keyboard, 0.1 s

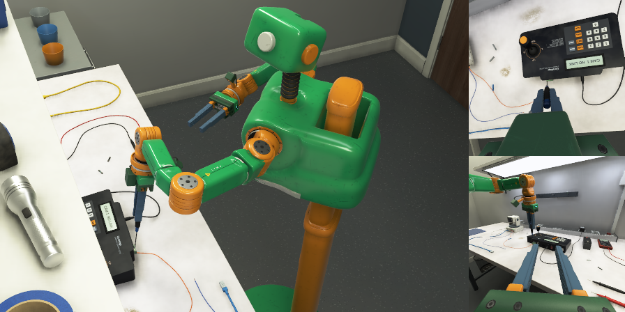R -56 1166 1396, -63 10 -77, -76 9 64, 35. L -196 1206 1084, -15 97 -20, -32 14 94, 12. Camera 1353, 3 68 74, 100 -4 0

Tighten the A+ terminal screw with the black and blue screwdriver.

L> a1 f2 e1 x12
